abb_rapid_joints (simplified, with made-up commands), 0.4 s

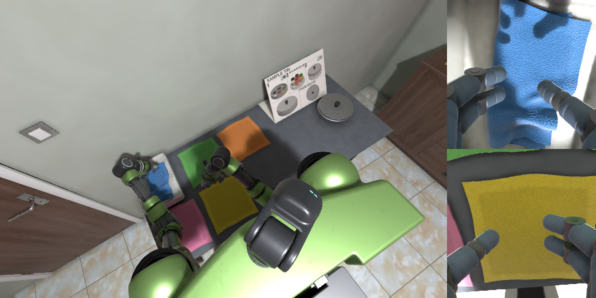R joints -24 4 121 37 -102 129, 418 -2 921, 0 0 -100, 0 -100 0, 43, tips 0 -30 145, 12 29 146, -12 29 146. L joints 11 30 76 36 -101 84, 673 279 881, 17 10 -98, 0 -99 -11, 30, tips 0 24 145, 12 -23 147, -12 -23 147. Torso joints 614. Base. Camera 31 40 1980, 44 -15 -89, -50 -86 -10
T_ROB_R: MoveAbsJ [-24.0,3.7,120.6,36.6,-102.4,129.4], v10, fine, tool0;
T_ROB_R: g_MoveTo 42.5;
T_ROB_R: Set_thumb [0.0,-30.5,145.3];
T_ROB_R: Set_index [11.5,28.8,146.4];
T_ROB_R: Set_middle [-11.5,29.4,146.1];
T_ROB_L: MoveAbsJ [10.8,30.2,75.8,35.9,-101.5,83.7], v10, fine, tool0;
T_ROB_L: g_MoveTo 30.0;
T_ROB_L: Set_thumb [0.0,24.2,145.1];
T_ROB_L: Set_index [11.5,-23.0,146.5];
T_ROB_L: Set_middle [-11.5,-22.8,146.9];
Set_torso [614.2];
Set_base [0.0,0.0,0.0];

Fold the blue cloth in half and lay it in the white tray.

T_ROB_R: g_MoveTo 42.4;
T_ROB_R: Set_thumb [0.0,-31.1,145.2];
T_ROB_R: Set_index [11.5,28.6,146.2];
T_ROB_L: MoveAbsJ [7.3,31.2,74.1,35.5,-98.9,86.0], v40, fine, tool0;
T_ROB_L: g_MoveTo 29.9;
T_ROB_L: Set_thumb [0.0,24.3,145.0];
T_ROB_L: Set_index [11.5,-22.5,146.4];
T_ROB_L: Set_middle [-11.5,-22.9,146.8];
Set_base [-8.5,27.9,-0.1];
